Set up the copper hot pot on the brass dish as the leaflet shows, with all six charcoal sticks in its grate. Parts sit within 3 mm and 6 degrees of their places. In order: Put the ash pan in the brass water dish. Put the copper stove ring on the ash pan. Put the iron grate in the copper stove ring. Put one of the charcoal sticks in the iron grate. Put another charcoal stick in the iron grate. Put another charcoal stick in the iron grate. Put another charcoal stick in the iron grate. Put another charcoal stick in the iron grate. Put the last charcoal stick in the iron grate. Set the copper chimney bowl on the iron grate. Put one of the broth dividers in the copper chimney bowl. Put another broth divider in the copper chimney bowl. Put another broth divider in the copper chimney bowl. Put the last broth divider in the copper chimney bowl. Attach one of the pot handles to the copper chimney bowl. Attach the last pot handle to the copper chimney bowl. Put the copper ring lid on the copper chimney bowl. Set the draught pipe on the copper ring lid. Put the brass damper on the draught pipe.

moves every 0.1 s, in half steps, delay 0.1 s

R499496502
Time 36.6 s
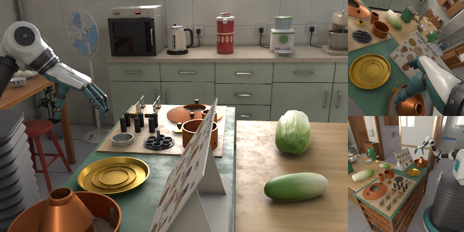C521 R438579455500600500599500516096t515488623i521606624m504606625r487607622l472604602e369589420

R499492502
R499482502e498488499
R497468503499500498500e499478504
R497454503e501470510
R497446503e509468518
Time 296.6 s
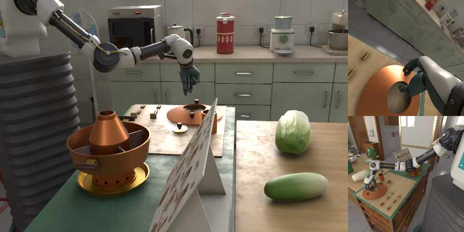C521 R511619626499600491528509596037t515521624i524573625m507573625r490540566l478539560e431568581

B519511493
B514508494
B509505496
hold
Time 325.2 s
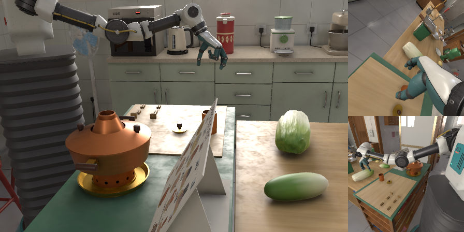C521 R535585605484599497598515484080t515499624i524594626m507594625r490540566l479539559e440546604

hold
hold
hold
hold
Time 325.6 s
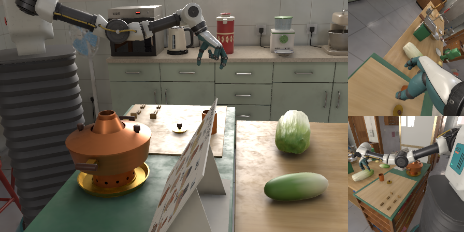C521 R535584606485599496598515485080t515499624i524594626m507594625r490540566l479539559e440546604

hold
hold
R495508483499500498500
R491522461501500496500
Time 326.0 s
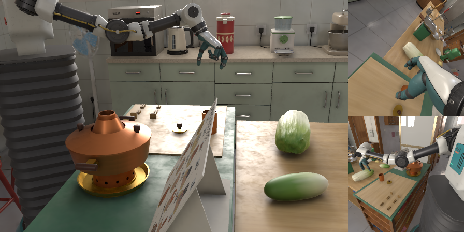C521 R535584606485599497598515485080t515499624i524594626m507594625r490540566l479539559e440546604

R487540431500500494500
R487548416502500493500
R485554402502502491500
R484556400502502491500
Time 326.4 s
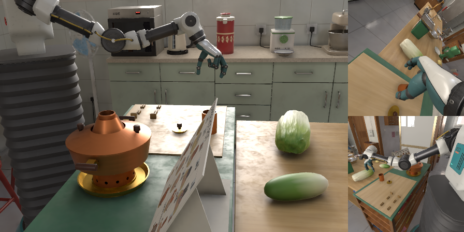C521 R534593593488599497598511485080t515499624i524594626m507594625r490540566l479539559e437554597

R483560401502500491500
R484560405502500491500
R485560409502500491500
R486558421502502491500
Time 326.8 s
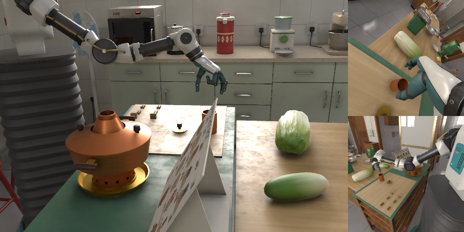C521 R532605574494600498599506484080t515499624i524594626m507594625r490540566l479539559e431562583

R488552441502502491500
R488542466502500491500
R492524486
R495506495501500496500
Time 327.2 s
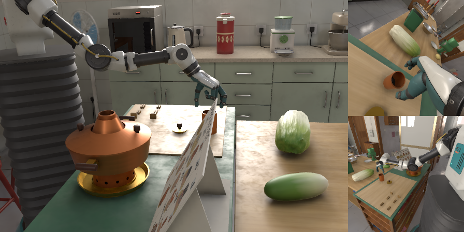C521 R530615563499600500599501484080t515499624i524594626m507594625r490540566l479539559e427566574

hold
hold
hold
R501526510498500501500t500505500i500496500m500495500
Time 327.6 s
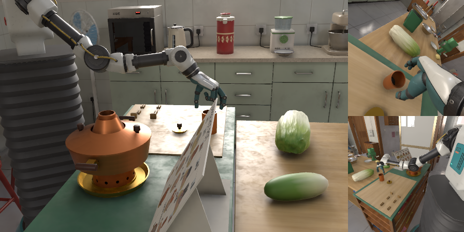C521 R530615563500600500599500484080t515499624i524594626m507594625r490540566l479539559e425567573

R500550516
R500556516t500505500i500496500m500495500
R500532506t500505500i500496500m500495500
R497514503t500505500i500496500m500495500
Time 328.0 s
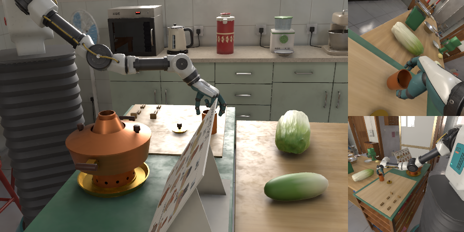C521 R531624565500600500599500484070t515504624i524590626m507589625r490540566l479539559e427567577

Rt500505500i500496500m500495500
R496496501t500504500i500495500m500495500
Rt500504500i500495500m500495500
Rt500504500i500495500m500495500
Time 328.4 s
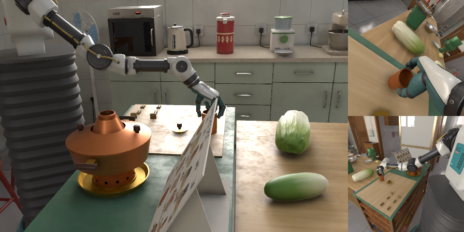C521 R530625565500600499599500484059t515510624i524584626m507582625r490540566l479539559e427567577

Rt499500500i500495500m500499500
Rt500499500i500495500
Rt500501500i499500500
Rt501510499i499497499m500495499r500500499l500500499
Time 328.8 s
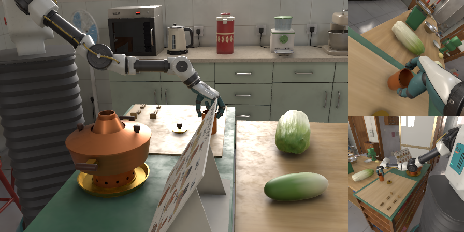C521 R531625565500600499599500484056t515509624i524580626m507581625r490540566l479539559e427567578

R496494501t501519498i499494499m499492498r500500497l500500498
R496488501t501524497i500490499m499489498l501500497
R498478499t501522497r500500497
R496458495500494500500t501522497i499488499m500487498r500500497l501501497
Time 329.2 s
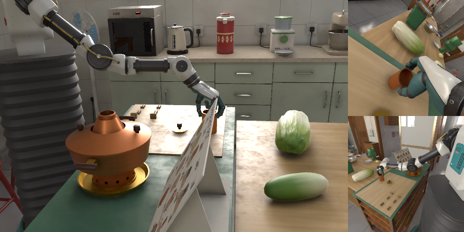C521 R531624565500600499599500484053t515512624i524580625m506580625r490540563l479539557e427567577

R492436488500486500500m500487497r500500497
R486410473500478500500r500500497l500500498
R481394453500472500500t501523496r500501497l500500498
R476388438500472500500
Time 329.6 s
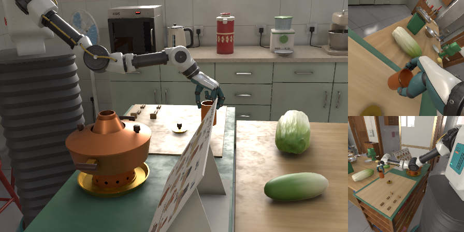C521 R529612562500600499600500493052t515512624i524579625m506579625r490540560l479539554e425567572

R474388430500472500500
R471390427501474502500r500501498l500501498
R473392425501474502500
R472394423500476500500
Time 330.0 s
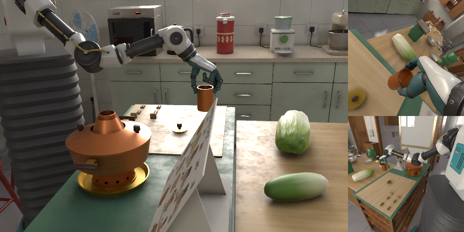C521 R525593548500600499599500511052t515512624i524579625m506579625r490541558l479540552e423562555

R472394423500476500500r499501499l500501499
R471394425500476500500
R472396431500478500500
R477412442500482500500
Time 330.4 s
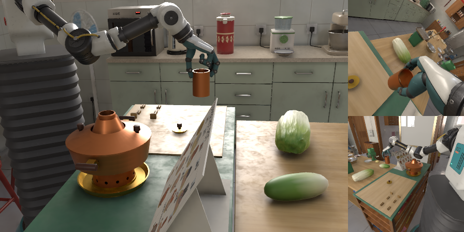C521 R521574534500600499596500527052t515512624i524579625m506579625r490542556l478541551e422550541

R482430457500484500500
R488460479
hold
R496494501
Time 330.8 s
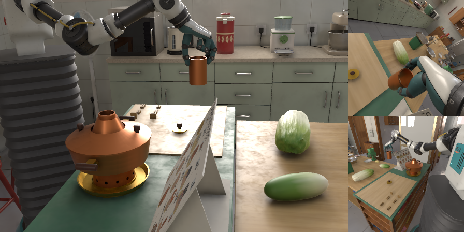C521 R518563526500600499594500535052t515512624i524579625m506579625r490542556l478541551e423541535

hold
hold
B500501497
B502505487
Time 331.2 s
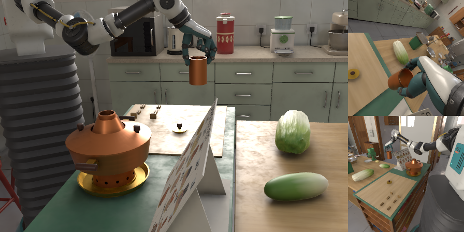C521 R518563526500600499594500535052t515512624i524579625m506579625r490542556l478541551e423540536

B504511472
B506516457
R494492508500500500500 B507521444
B509524434
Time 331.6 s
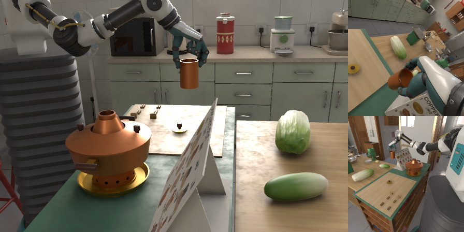C521 R508563516500600499596501527052t515512624i524579625m506579625r490542556l478541551e416541534

B510527427
B511528423
B511529422
B511528425
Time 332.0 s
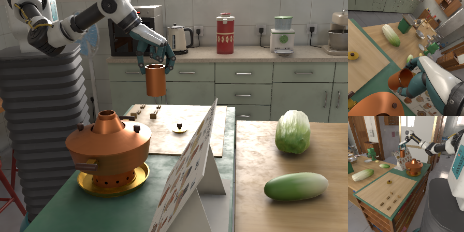C521 R481563498500600499600501506052t515512624i524579625m506579625r490542556l478541551e396540534

B509526431
R499496502 B508522440
B506517451
B505512466
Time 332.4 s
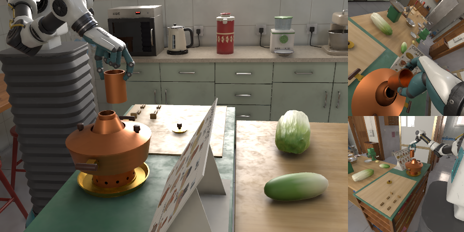C521 R454563486499600499599500487052t515512624i524579625m506579625r490542556l478541551e376540538

B502507481
hold
hold
hold
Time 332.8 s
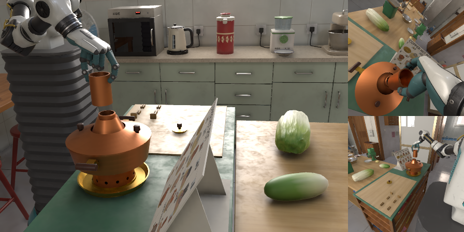C521 R447563483499600500598500482052t515512624i524579625m506579625r490542556l478541551e370540540

hold
hold
R503504512
R508516514499498498500
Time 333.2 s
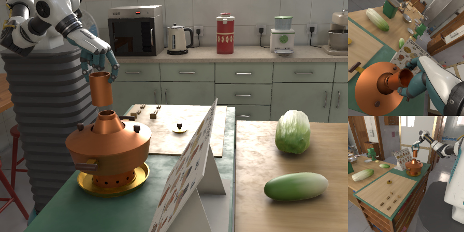C521 R447563483499600500598501482052t515512624i524579625m506579625r490542556l478541551e370540539

R508526512
R504522507
R499512504
hold
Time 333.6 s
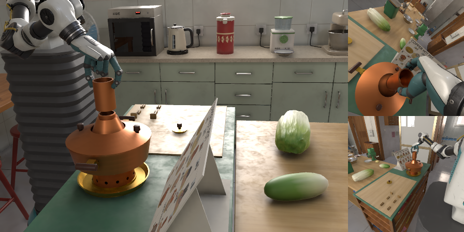C521 R449568484500600500599500483052t515512624i524579625m506579625r490542556l478541551e370543540

R497496503
hold
hold
R497500503498500501500t500518498i499491499m500491498r500501499
R496508501t500514498i500493499m500492498
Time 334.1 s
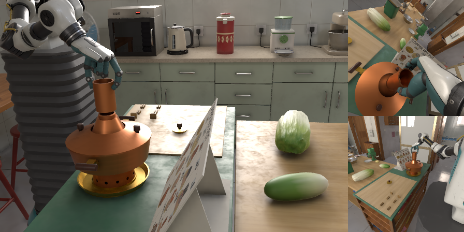C521 R449569484500600499599500483052t515512624i524579625m506579625r490542556l478541551e369543540

R496512501t499512499i500494499m500493498
R497514503t500510500i500495500m500494499
R497512505t500509500i499496500m500495499
R497512505i499497500
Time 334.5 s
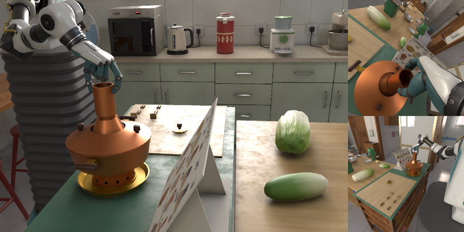C521 R448572484500600499599500483054t514511625i524579625m506579625r490543556l478541551e369544540

R497508503t501508499m500496499r500500501l500500501
R497506503
R497502503r500499502l501500502
Rt500507500i500497500
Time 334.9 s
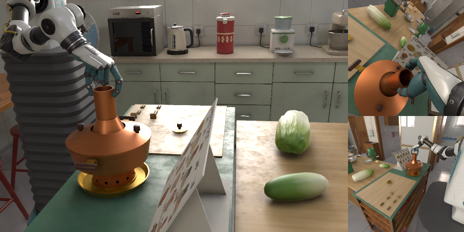C521 R448574484500600499599500483054t515511624i523579626m506580625r490543557l478541551e368545541

hold
Rr500500501l500499501
hold
Rt500503500i500498500m500498500
Rt500500499i499500500m500499500r500500499l500501499
R499494502t500498500i500502500m500502500
R499492502t500496500i500504500m500504500
R497486503t500491500i500511500m500510500r500500502l501500502
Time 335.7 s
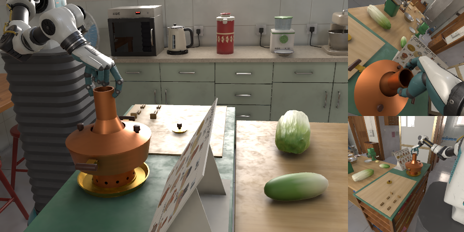C521 R448574484500600499599500483056t515510624i523581626m506581626r490542558l478541552e368545541

R497480505t500494500i500509500r500499504l501499504
R497470505m500505500l500500503
R499462504r500500503l500498504
R499464502t500501500r500500503
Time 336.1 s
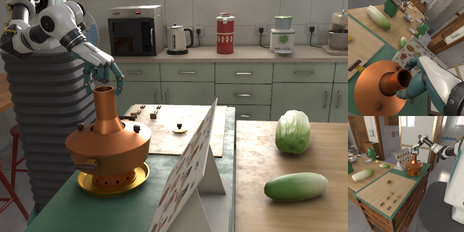C521 R448571484500600499599500483073t514503624i524591626m506590626r490541561l478541555e369544540

Rr500500502l501499503
Ri500499500r500500502
Rr500500502
Rl500500501
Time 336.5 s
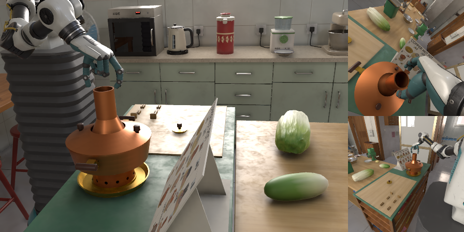C521 R448567484500600499599500483072t514503624i524590626m506590626r490541565l479539559e370542540

R500494508t501506500i500496500m500494500r500499501
R508484521t501512500i500490500m500488500r500499501
R520476540t500512500i500490500m500488500
R537484566t500511500i500490500m500488500
R552500589t500504500i500495500m500494500
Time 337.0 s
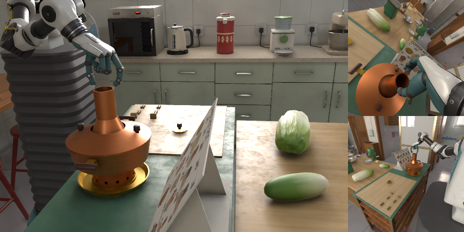C521 R450566487500600499599500483053t515513624i524582626m506580626r490540566l478539560e370543540

R562524601t500502500i500495500m500496500
R565538604t500502500i500496500
R562554601t500499500i500498500
R559560598t500504499i500497499m500497499r500500498l501500499
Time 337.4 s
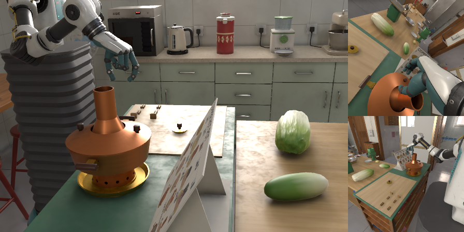C521 R461569504500600499599500483041t515518624i524575626m506573626r490540566l478539560e375552547

R556566596502498499500t500502500i500499500m500500499r500501500l501500500
R556570594t500504499i500497499m500498499r500500499l500500499
R555574591t500504500r500500498l500500498
R555576591t500500501i500501500m500501501r500500501l500500501
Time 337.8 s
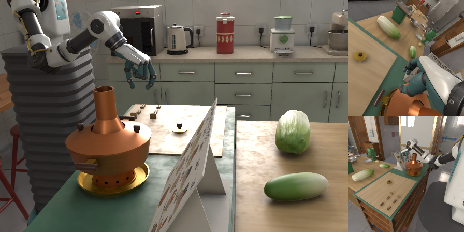C521 R472582522500600499599500484037t515521624i524572625m506572625r490540566l479539559e383563559

R554576589t500499501i500502501r500500501l500500501
R552576587
R551580585
R550580583
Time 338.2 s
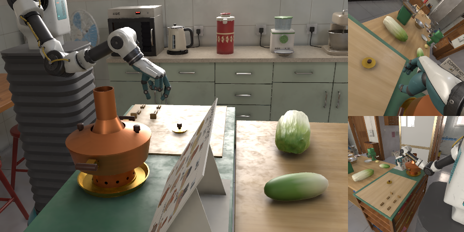C521 R482597538500600500599500484037t515521625i524573626m506573626r490540566l479539560e390571575

R550582583
R550582583
R547580580
R544576575
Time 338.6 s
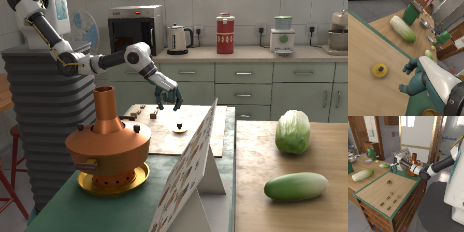C521 R492613554500600500599500484037t515521625i524573626m506573626r490540566l478539560e397574590

R536562561
R525544545
R511522524
R503506510
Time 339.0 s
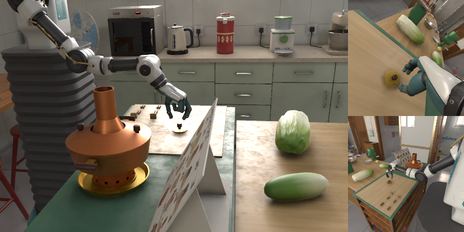C521 R500626566499600500599500484037t515521625i524573626m506573626r490540566l478539560e402572599

hold
hold
hold
R501518510502502499500t500506500i500493500m500494500
